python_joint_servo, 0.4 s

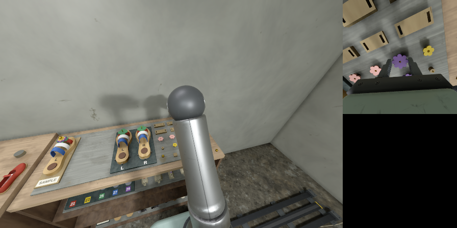R joints -13 30 -29 105 18 50 -7, 535 -81 34, 0 0 -100, -30 -95 0, 46. Torso joints 464. Base. Camera 17 129 624, 77 -19 -60, -24 -97 0
arm.servo_j([-0.227, 0.524, -0.501, 1.825, 0.320, 0.872, -0.122])
arm.gripper.move(0.046)
torso.move(0.464)
base.move(0.000, 0.000, 0.000)

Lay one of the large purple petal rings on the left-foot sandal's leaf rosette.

arm.servo_j([-0.231, 0.511, -0.506, 1.820, 0.311, 0.889, -0.115])
arm.gripper.move(0.026)
